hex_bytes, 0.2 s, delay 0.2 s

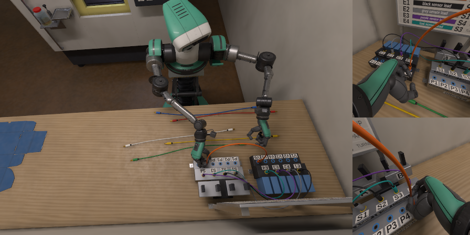R 123 927 176, 51 70 -49, -69 -1 -72, 0, tips 19 37 105, 19 53 107, 6 45 63, -10 43 55, -22 42 51. L 370 883 281, -50 77 -40, -62 0 78, 12, tips 17 -28 106, 17 -66 108, 6 -44 74, -10 -40 66, -21 -39 60. Base. Camera 1003, -4 89 45, 100 5 0

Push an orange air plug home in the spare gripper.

800800800800800800FFF800800800800800800800800800800800800800800800800800800800800800E12800800800800800800800800800800800800800800800800800800
